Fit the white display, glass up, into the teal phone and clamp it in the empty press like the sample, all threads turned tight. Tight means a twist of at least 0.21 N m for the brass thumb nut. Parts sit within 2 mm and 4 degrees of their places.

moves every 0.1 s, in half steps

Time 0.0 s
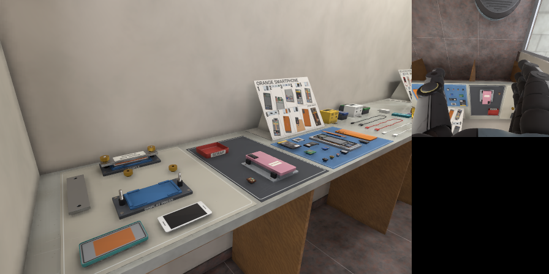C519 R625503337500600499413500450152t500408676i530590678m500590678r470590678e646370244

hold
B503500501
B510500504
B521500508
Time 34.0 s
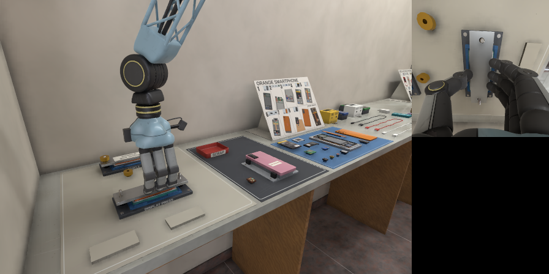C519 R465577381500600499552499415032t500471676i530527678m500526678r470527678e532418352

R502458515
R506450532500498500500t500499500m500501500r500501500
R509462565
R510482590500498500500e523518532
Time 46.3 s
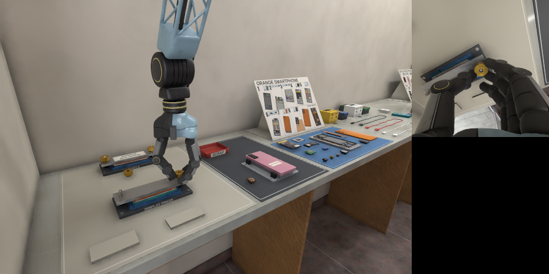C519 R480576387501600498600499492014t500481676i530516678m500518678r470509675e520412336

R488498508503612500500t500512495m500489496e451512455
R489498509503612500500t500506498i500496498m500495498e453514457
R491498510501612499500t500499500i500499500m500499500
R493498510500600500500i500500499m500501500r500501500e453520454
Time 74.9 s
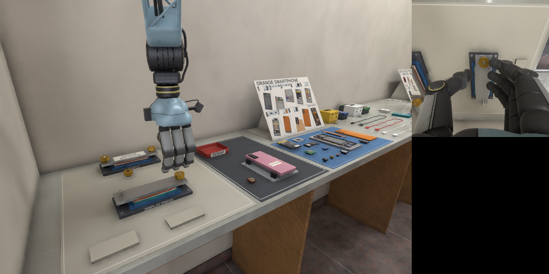C519 R475566391500600499553499415032t500471676i530527678m500527678r470527678e496419309

R412480537500432500500
R390496546500420500500
R385500549500416500500
R385500546501416501500
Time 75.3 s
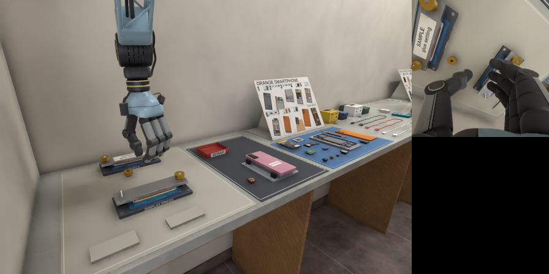C519 R453565400502600499590498456033t500471676i530527678m500527678r470528678e495427315

R394506542500422503500
R417524535500434503500
R443542524500446503500
R469560513500462503500
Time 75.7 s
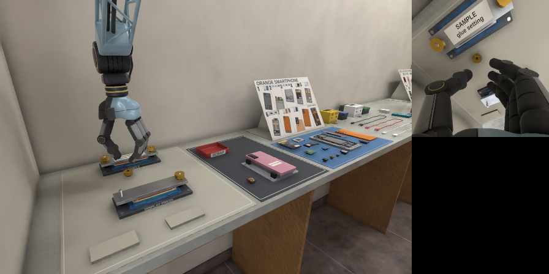C519 R439569407502600499600498496033t500470676i530527678m500527678r470528678e493440325

R489562503500476503500
R500552500
R501534499501496501500
R501518499501500501500
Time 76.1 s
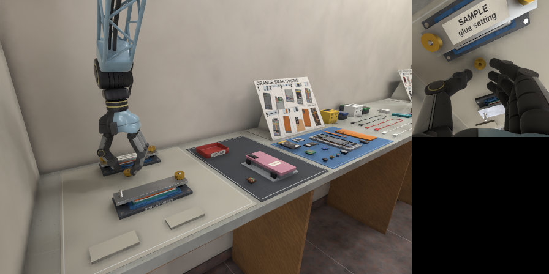C519 R437579407501600499600499508033t500470676i530527678m500527678r470528678e492447328

R500510500
R501504501
hold
R500500500
R500500500
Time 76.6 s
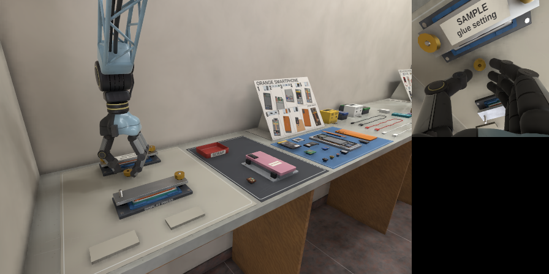C519 R437581407500600499600500507033t500470676i530527678m500527678r470528678e492447328

hold
hold
R500500500
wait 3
R497502503
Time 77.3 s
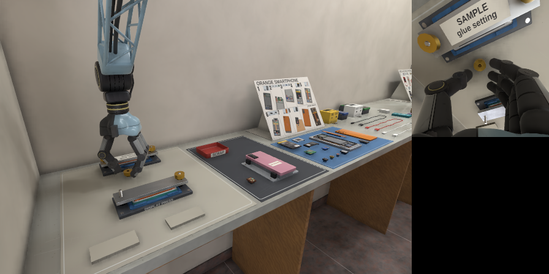C519 R437581407500600499600500507033t500470676i530527678m500527678r470528678e492448328

R496508507
R497514506
R500518503
R500518500
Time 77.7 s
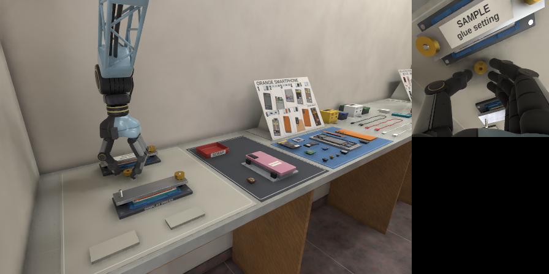C519 R437583408501600499600499507033t500470676i530527678m500527678r470528678e491450329

R500516500
R500510500
hold
hold
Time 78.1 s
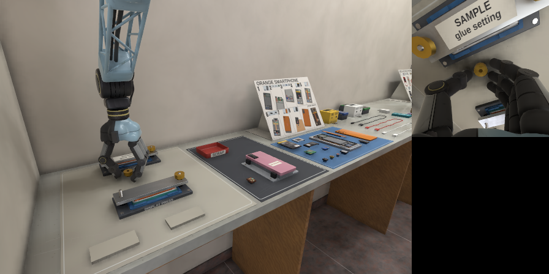C519 R437586408500600499600500507033t500471676i530527678m500527678r470528678e491452330

Rt500502500i500498500m500499500r500498500
Rt500505500i500495500m500495500r500495500
Rt500509500i500492500m500492500r500491500
Rt500510500i500490500m500490500r500489500
Rt500511496i500495498m500495498r500495498
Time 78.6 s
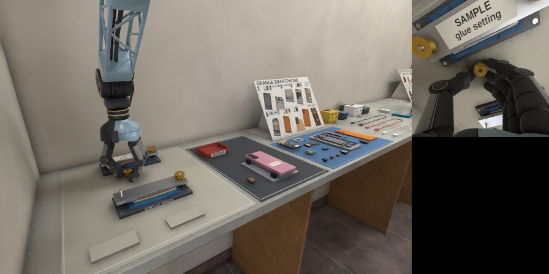C519 R437585408500600499600500507018t500478676i530519678m500520678r470518678e491452330

Rt500520491i500491496m500490496r500491496
Rt500522489i500490495m500489495r500491495
Rt500517492i500489496r500492497
Rt500516493i500485495m500487496r500494499
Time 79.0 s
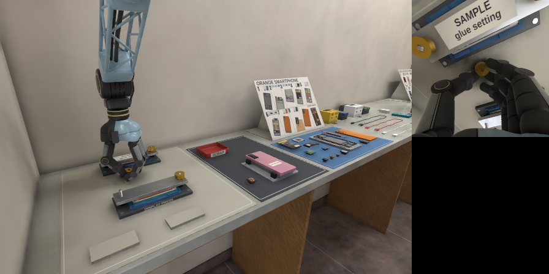C519 R437586408500600499600500507009t500486672i530519677m500518677r470509673e491452330

Rt500515494r500497500
hold
R500496500
R500488500
